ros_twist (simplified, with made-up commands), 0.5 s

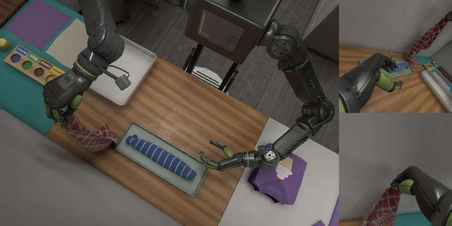R 662 -192 1265, 52 -2 -86, 80 -35 49, 0, tips 15 49 124, 22 55 127, 4 50 127, -12 47 122, -28 49 110. L 472 188 953, -18 -92 -35, -98 19 0, 45, tips 15 -17 125, 21 -76 125, 4 -77 125, -13 -77 122, -28 -79 109. Base. Camera 658 96 1820, -26 -12 -96, -51 86 3

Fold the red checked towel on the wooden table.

right_twist: {linear: {x: -0.067, y: 0.071, z: 0.240}, angular: {x: -0.09, y: -0.38, z: 0.30}}
right_gripper: {position: 0.000}
right_thumb: {thumb_x: 0.000, thumb_y: 0.000, thumb_z: 0.000}
right_index: {index_x: 0.000, index_y: 0.000, index_z: 0.000}
right_middle: {middle_x: 0.000, middle_y: 0.000, middle_z: 0.000}
right_ring: {ring_x: 0.000, ring_y: 0.000, ring_z: 0.000}
right_little: {little_x: 0.000, little_y: 0.000, little_z: 0.000}
left_twist: {linear: {x: -0.002, y: 0.002, z: 0.000}, angular: {x: -0.08, y: -0.01, z: -0.02}}
left_gripper: {position: 0.045}
left_thumb: {thumb_x: 0.000, thumb_y: 0.000, thumb_z: 0.000}
left_index: {index_x: 0.000, index_y: 0.000, index_z: 0.000}
left_middle: {middle_x: 0.000, middle_y: 0.000, middle_z: 0.000}
left_ring: {ring_x: 0.000, ring_y: 0.000, ring_z: 0.000}
left_little: {little_x: 0.000, little_y: 0.000, little_z: 0.000}
cmd_vel: {linear: {x: 0.000, y: 0.000}, angular: {z: 0.000}}
